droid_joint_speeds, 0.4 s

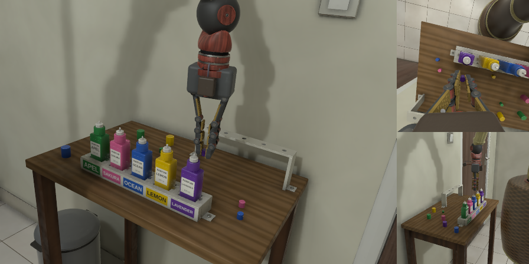R joints 22 31 37 82 1 30 126, 578 -224 139, 1 0 -100, -52 86 -1, 11. Torso joints 403. Base. Camera 110 -671 433, 65 66 -38, 73 -68 9

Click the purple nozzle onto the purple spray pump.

[0.12, -0.30, 0.02, 0.26, 0.00, 0.02, -0.11, 0.95, 0.000, 0.000, 0.000, 0.000]
